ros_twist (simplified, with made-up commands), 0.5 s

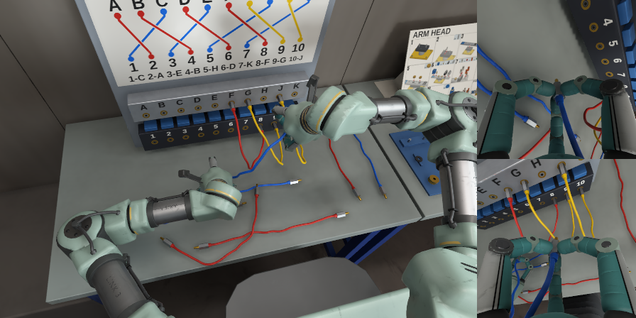R 524 -86 1119, 58 2 -81, -61 -64 -46, 9, tips 0 -15 131, 11 4 131, -11 4 132. L 530 108 940, 70 -5 -71, 71 -4 70, 9, tips 0 14 130, 10 -5 131, -11 -6 130. Base. Camera 74 168 1698, 55 -16 -82, -23 -97 3

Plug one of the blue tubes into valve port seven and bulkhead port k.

right_twist: {linear: {x: 0.131, y: 0.002, z: 0.032}, angular: {x: -0.21, y: -0.79, z: 0.25}}
right_gripper: {position: 0.000}
right_thumb: {thumb_x: 0.000, thumb_y: 0.000, thumb_z: 0.000}
right_index: {index_x: -0.002, index_y: -0.002, index_z: -0.002}
right_middle: {middle_x: 0.003, middle_y: -0.001, middle_z: -0.002}
left_twist: {linear: {x: 0.134, y: -0.016, z: -0.013}, angular: {x: -0.20, y: -0.92, z: -0.01}}
left_gripper: {position: 0.000}
left_thumb: {thumb_x: 0.000, thumb_y: 0.000, thumb_z: 0.000}
left_index: {index_x: 0.000, index_y: 0.000, index_z: 0.000}
left_middle: {middle_x: 0.000, middle_y: 0.000, middle_z: 0.000}
cmd_vel: {linear: {x: 0.000, y: 0.000}, angular: {z: 0.000}}
